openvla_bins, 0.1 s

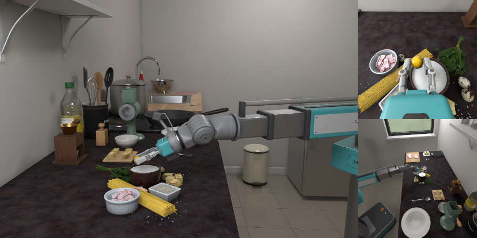R -113 115 966, -90 43 1, -8 -19 98, 25. Camera 395, 0 -98 -19

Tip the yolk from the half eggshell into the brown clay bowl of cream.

129 127 133 128 129 128 87
